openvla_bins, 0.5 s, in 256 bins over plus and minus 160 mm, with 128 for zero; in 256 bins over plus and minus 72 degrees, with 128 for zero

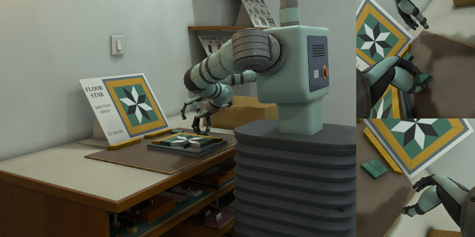R 61 -4 1994, 0 98 18, -91 -7 41, 54, tips 12 6 105, 20 73 105, 6 73 105. L 103 60 1845, 0 98 18, 83 10 -54, 22, tips 13 -21 104, 20 -55 105, 6 -57 105. Base. Camera 423, 0 -98 -18

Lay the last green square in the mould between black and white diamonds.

126 128 125 128 128 128 172 128 128 128 128 128 128 128 128 128 121 104 108 128 142 130 22 128 126 128 128 128 128 128 128 128 128 128 128
